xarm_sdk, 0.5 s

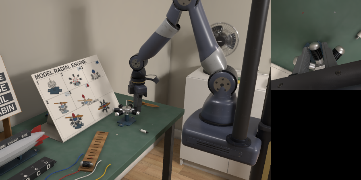R 418 80 66, 0 0 -100, -78 62 0, 28. Base. Camera -212 1162 625, 48 -80 -35, -86 -52 2
arm.set_servo_cartesian([418.0, 79.6, 66.3, 179.9, 0.3, -128.5])
arm.set_gripper_position(215)
base.move(0.0, 0.0, 0.0)

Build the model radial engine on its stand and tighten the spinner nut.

arm.set_servo_cartesian([417.7, 81.6, 89.9, 179.9, 0.2, -126.7])
arm.set_gripper_position(238)
base.move(0.1, 0.1, 0.0)
